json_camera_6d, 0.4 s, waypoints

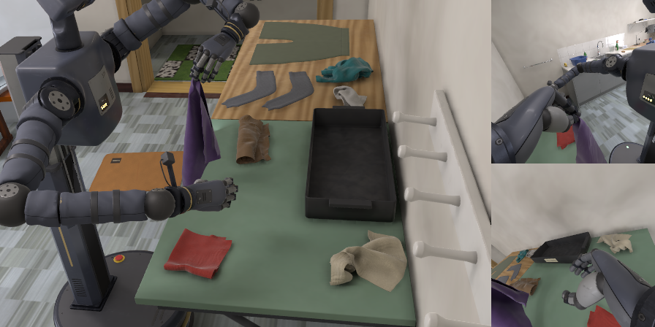R -77 50 1366, 7 -13 99, 100 -2 -8, 41, tips 15 19 124, 21 75 125, 4 75 125, -13 75 121, -27 77 109. L -138 -249 1466, -49 78 39, 32 -25 91, 0, tips 13 -45 123, 22 -52 126, 7 -54 127, -13 -47 122, -27 -49 110. Base. Camera 1019, -6 -83 -55
{"right": {"position": [-0.077, 0.050, 1.366], "rotation": [-0.025, -0.991, -0.130, 0.997, -0.015, -0.077], "gripper": 0.041, "thumb": [0.015, 0.019, 0.124], "index": [0.021, 0.075, 0.125], "middle": [0.004, 0.075, 0.125], "ring": [-0.013, 0.075, 0.121], "little": [-0.027, 0.077, 0.109]}, "left": {"position": [-0.138, -0.249, 1.466], "rotation": [-0.808, -0.575, 0.129, 0.323, -0.248, 0.914], "gripper": 0.000, "thumb": [0.013, -0.045, 0.123], "index": [0.022, -0.052, 0.126], "middle": [0.007, -0.054, 0.127], "ring": [-0.013, -0.047, 0.122], "little": [-0.027, -0.049, 0.110]}, "base": [0.000, 0.000, 0.000]}

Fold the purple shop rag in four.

{"right": {"position": [-0.077, 0.050, 1.366], "rotation": [-0.025, -0.991, -0.130, 0.997, -0.015, -0.077], "gripper": 0.041, "thumb": [0.015, 0.018, 0.124], "index": [0.021, 0.074, 0.125], "middle": [0.004, 0.075, 0.125], "ring": [-0.013, 0.076, 0.121], "little": [-0.027, 0.077, 0.109]}, "left": {"position": [-0.138, -0.249, 1.466], "rotation": [-0.808, -0.575, 0.130, 0.323, -0.247, 0.914], "gripper": 0.000, "thumb": [0.020, -0.081, 0.102], "index": [0.019, -0.028, 0.114], "middle": [0.005, -0.040, 0.120], "ring": [-0.013, -0.047, 0.122], "little": [-0.027, -0.049, 0.110]}, "base": [0.000, 0.000, 0.000]}
